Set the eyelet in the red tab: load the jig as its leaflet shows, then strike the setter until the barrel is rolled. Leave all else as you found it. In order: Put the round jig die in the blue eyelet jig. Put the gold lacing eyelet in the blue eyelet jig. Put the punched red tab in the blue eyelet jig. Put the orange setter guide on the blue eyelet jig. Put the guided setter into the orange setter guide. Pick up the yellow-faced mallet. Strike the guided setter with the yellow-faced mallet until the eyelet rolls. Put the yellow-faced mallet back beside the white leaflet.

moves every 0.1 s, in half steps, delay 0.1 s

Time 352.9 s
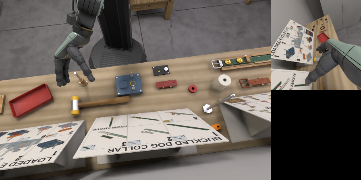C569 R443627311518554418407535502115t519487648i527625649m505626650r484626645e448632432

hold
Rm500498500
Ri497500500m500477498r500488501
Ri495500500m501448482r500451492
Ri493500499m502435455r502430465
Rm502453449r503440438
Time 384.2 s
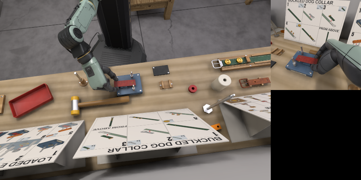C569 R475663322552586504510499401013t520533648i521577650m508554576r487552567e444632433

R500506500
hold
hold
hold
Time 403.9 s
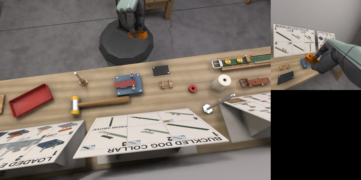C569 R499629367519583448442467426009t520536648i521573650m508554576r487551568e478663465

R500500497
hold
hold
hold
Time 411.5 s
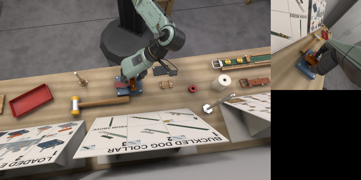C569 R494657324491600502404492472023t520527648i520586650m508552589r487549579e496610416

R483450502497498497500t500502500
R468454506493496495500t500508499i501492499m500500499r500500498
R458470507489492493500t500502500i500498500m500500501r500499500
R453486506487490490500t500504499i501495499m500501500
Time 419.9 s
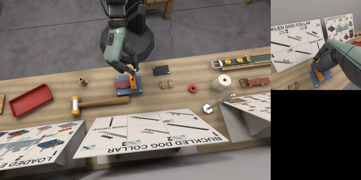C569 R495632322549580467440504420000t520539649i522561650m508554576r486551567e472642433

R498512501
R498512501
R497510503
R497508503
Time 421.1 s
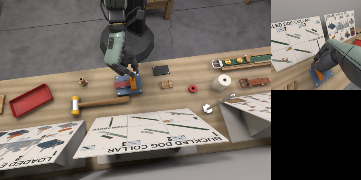C569 R495637322551579466440505420000t520539649i522561650m508554576r486551567e472645435

R489508509492500488500
R488508508494500490500
R490510506496500493500
R495512504496500495500
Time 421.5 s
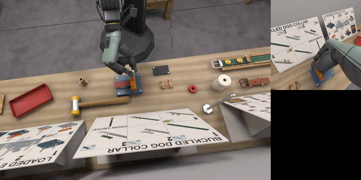C569 R493637323557573462440505420000t521539649i522561650m508554576r486551567e469648439

hold
hold
hold
R502500499503500500500
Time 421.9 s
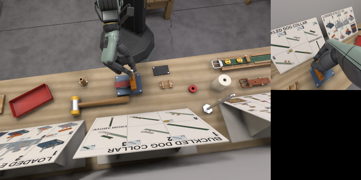C569 R492637324558571461440505420000t521539649i522562650m508554576r486551567e468650441

R503494497505500503500
R508492493508500509500
R512490492509500513500
R512490492509500513500
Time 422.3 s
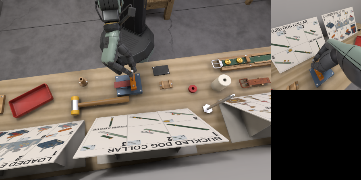C569 R493637323556574463440506420000t521539649i522562650m508554576r486551567e469648439

R509494495508500512500
R505496496504500507500
R502498499
hold
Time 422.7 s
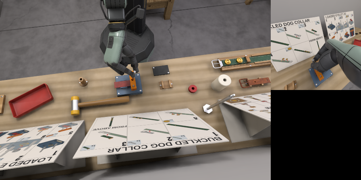C569 R495636322550580467439505421000t521539649i522562650m508554576r486551567e472644434

hold
hold
R500502503497498503500
R498502504495498504500
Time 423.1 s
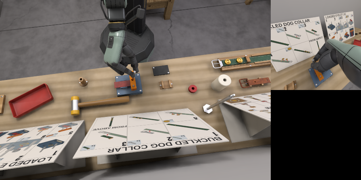C569 R494635322549580467439505421000t521539649i522562650m508554576r486551567e472644434

R498502504
R500500503498500501500t502517495i501494497
R500500500
hold
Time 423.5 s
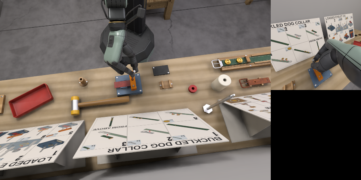C569 R494636323548581465440501420000t520539649i522562650m508554576r486551567e472645436

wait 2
R501502502
R501504502
hold
R498502501
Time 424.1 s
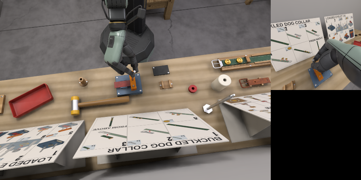C569 R494636323548581465440501420000t520539649i522562650m508554576r486551567e472645436

hold
R500500500
R502500499
R502502499
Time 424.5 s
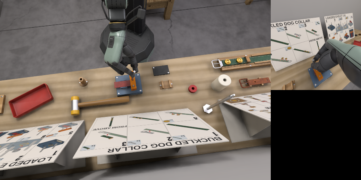C569 R494637323548581465440501420000t520539649i522562650m508554576r486551567e472645436

R502502499499500498500
R500502500497500497500
R495502504495500494500
R491504505494500490500
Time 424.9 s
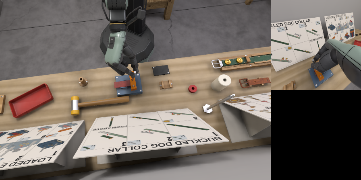C569 R495637323549580465440501420000t520539649i522562650m508554576r486551567e472646437

R490506506492500488500
R488506508492500488500
R490506506495500491500
R494506505498500494500
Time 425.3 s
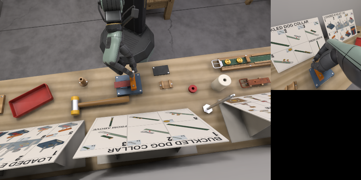C569 R493638324555574461440502420000t520539649i522562650m508554576r486551567e469650441

hold
hold
hold
R500510500
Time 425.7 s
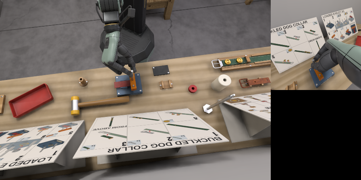C569 R492639324557572460440503420000t520539649i522562650m508554576r486551567e468651443

R500518500
R500520500
R500516500
hold
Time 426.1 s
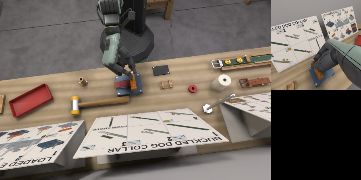C569 R492642324557572460440503420000t520539649i522562650m508554576r486551567e468652444

Rt502512496i501496498
Rt500504499i500499500
Rt500499500i500501500
R500502500
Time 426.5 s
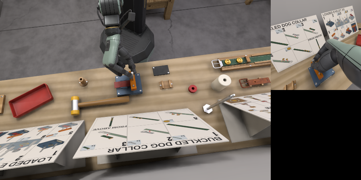C569 R492643324557572460440503420001t520538649i523562650m508554576r486551567e468652444

Rt500499500i500501500
Ri499503501
Rt500499500i499506502
Rt500496499i498515502m500499504r500499503
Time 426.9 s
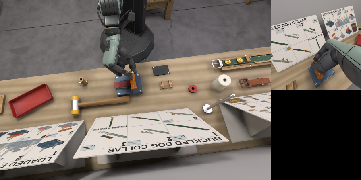C569 R492643324557572460440503420003t520535649i523561650m508554576r486551567e468652444

Rt500492500i498516500m500499507r500499506
Rt499490500i498516499m500500507r500499507
Rt500493500m500500507r501499507
Rt500498500i500505499m500500503r501499506
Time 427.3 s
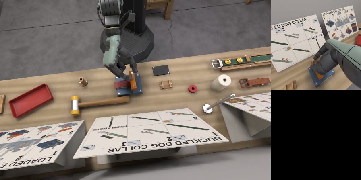C569 R492643324557572460440503420017t520529649i521576651m508553582r486550573e468652445

Rt500501500i500501500m500500503r501498505
Rt500502500m500500503r500499503
Rt500503500
Rt500503500m500500502
Rt500503500m500500502
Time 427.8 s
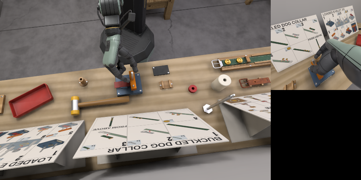C569 R492643324557572460440503420020t520528649i520581650m508553588r487548580e468652444

Rt500503500
hold
R500496500
R500478500
R497458503501500502500
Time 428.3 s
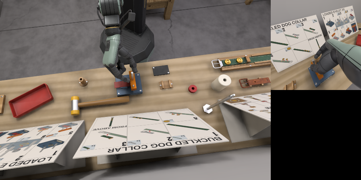C569 R492642324557572460440503420016t520531649i520581650m508553590r487548580e468652444

R485452510502494509500
R472456519503488516500
R460462527505484522500
R455474531507482523500
